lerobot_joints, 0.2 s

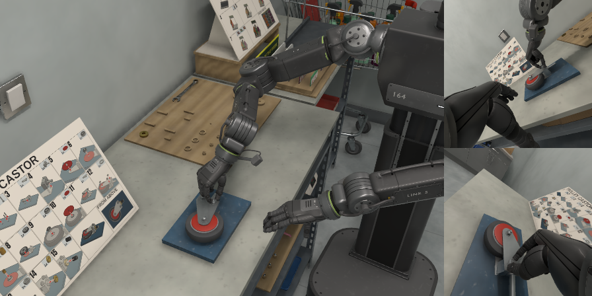R joints 32 59 -35 98 35 -70 52, 553 -395 73, 0 0 -100, 92 -39 0, 2, tips 15 28 105, 13 48 105, 5 38 59, -8 34 54, -18 35 47. L joints 85 3 -106 64 102 -19 -11, 589 -168 117, 12 -27 -96, -41 87 -29, 81, tips 13 10 103, 18 -89 104, 3 -90 105, -11 -90 102, -24 -88 86. Torso joints 770. Base. Camera 1316 101 938, -68 -41 -61, -52 85 0
{"right_j1.pos": 31.5, "right_j2.pos": 58.8, "right_j3.pos": -35.4, "right_j4.pos": 98.0, "right_j5.pos": 35.4, "right_j6.pos": -69.6, "right_j7.pos": 52.2, "right_grip.pos": 3, "right_thumb_x.pos": 14.9, "right_thumb_y.pos": 28.2, "right_thumb_z.pos": 105.0, "right_index_x.pos": 13.2, "right_index_y.pos": 48.2, "right_index_z.pos": 105.3, "right_middle_x.pos": 5.4, "right_middle_y.pos": 37.7, "right_middle_z.pos": 58.8, "right_ring_x.pos": -8.3, "right_ring_y.pos": 33.9, "right_ring_z.pos": 53.7, "right_little_x.pos": -18.3, "right_little_y.pos": 34.5, "right_little_z.pos": 47.4, "left_j1.pos": 84.6, "left_j2.pos": 3.3, "left_j3.pos": -106.2, "left_j4.pos": 64.0, "left_j5.pos": 101.8, "left_j6.pos": -19.0, "left_j7.pos": -11.1, "left_grip.pos": 100, "left_thumb_x.pos": 12.6, "left_thumb_y.pos": 10.4, "left_thumb_z.pos": 103.3, "left_index_x.pos": 17.7, "left_index_y.pos": -89.1, "left_index_z.pos": 104.2, "left_middle_x.pos": 3.3, "left_middle_y.pos": -89.6, "left_middle_z.pos": 105.2, "left_ring_x.pos": -10.5, "left_ring_y.pos": -90.1, "left_ring_z.pos": 102.1, "left_little_x.pos": -23.7, "left_little_y.pos": -87.9, "left_little_z.pos": 85.7, "t1.pos": 770.4, "forward.pos": 0.0, "left.pos": 0.0, "turn_left.pos": 0.0}

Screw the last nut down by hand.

{"right_j1.pos": 31.5, "right_j2.pos": 58.8, "right_j3.pos": -35.4, "right_j4.pos": 98.0, "right_j5.pos": 35.4, "right_j6.pos": -69.6, "right_j7.pos": 52.2, "right_grip.pos": 0, "right_thumb_x.pos": 15.9, "right_thumb_y.pos": 27.1, "right_thumb_z.pos": 104.1, "right_index_x.pos": 13.2, "right_index_y.pos": 50.2, "right_index_z.pos": 105.3, "right_middle_x.pos": 5.4, "right_middle_y.pos": 37.7, "right_middle_z.pos": 58.8, "right_ring_x.pos": -8.3, "right_ring_y.pos": 34.0, "right_ring_z.pos": 53.9, "right_little_x.pos": -18.1, "right_little_y.pos": 34.5, "right_little_z.pos": 47.4, "left_j1.pos": 84.6, "left_j2.pos": 3.3, "left_j3.pos": -106.2, "left_j4.pos": 64.1, "left_j5.pos": 101.8, "left_j6.pos": -19.0, "left_j7.pos": -11.1, "left_grip.pos": 100, "left_thumb_x.pos": 12.6, "left_thumb_y.pos": 10.4, "left_thumb_z.pos": 103.3, "left_index_x.pos": 17.7, "left_index_y.pos": -89.1, "left_index_z.pos": 104.2, "left_middle_x.pos": 3.3, "left_middle_y.pos": -89.6, "left_middle_z.pos": 105.2, "left_ring_x.pos": -10.5, "left_ring_y.pos": -90.1, "left_ring_z.pos": 102.1, "left_little_x.pos": -23.7, "left_little_y.pos": -87.9, "left_little_z.pos": 85.7, "t1.pos": 770.4, "forward.pos": 0.0, "left.pos": 0.0, "turn_left.pos": 0.0}
